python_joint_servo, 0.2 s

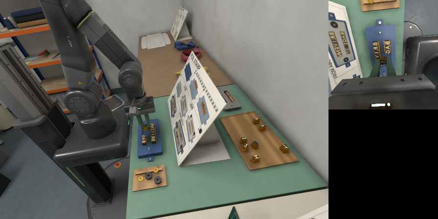R joints 2 18 133 -1 29 88, 275 -75 86, 0 -1 -100, -100 0 0, 17. Torso joints 444. Base. Camera 370 -568 541, -1 78 -62, 98 -10 -14
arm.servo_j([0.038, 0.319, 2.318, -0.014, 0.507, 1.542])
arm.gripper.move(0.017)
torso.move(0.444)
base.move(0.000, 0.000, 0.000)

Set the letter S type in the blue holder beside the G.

arm.servo_j([0.023, 0.362, 2.382, -0.012, 0.400, 1.556])
arm.gripper.move(0.000)
